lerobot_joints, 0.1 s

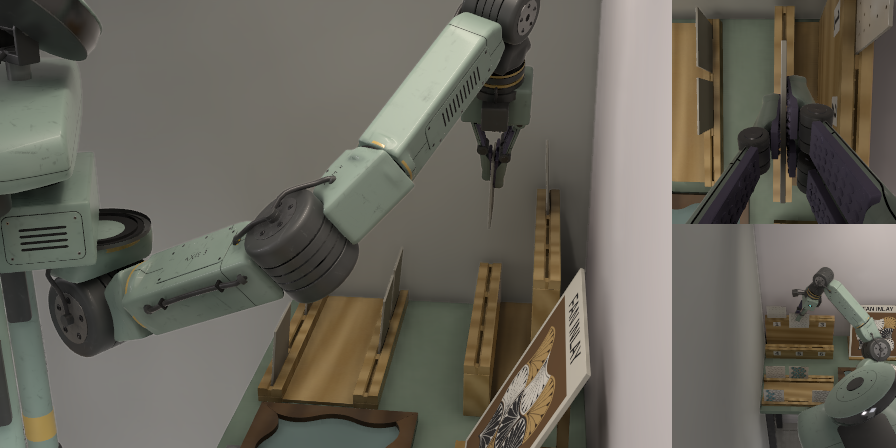R joints 52 112 -58 75 -58 105 -28, 735 -8 275, 11 39 -91, 94 -34 -3, 2. Torso joints 619. Base. Camera 307 -1325 733, 15 92 -36, 98 -17 -3
{"j1.pos": 52.1, "j2.pos": 112.2, "j3.pos": -58.1, "j4.pos": 74.7, "j5.pos": -57.6, "j6.pos": 105.5, "j7.pos": -28.5, "grip.pos": 2, "t1.pos": 619.0, "forward.pos": 0.0, "left.pos": 0.0, "turn_left.pos": 0.0}

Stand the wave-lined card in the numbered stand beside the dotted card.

{"j1.pos": 47.7, "j2.pos": 113.0, "j3.pos": -61.2, "j4.pos": 65.2, "j5.pos": -61.8, "j6.pos": 106.0, "j7.pos": -35.1, "grip.pos": 0, "t1.pos": 618.9, "forward.pos": -0.1, "left.pos": 0.0, "turn_left.pos": 0.0}
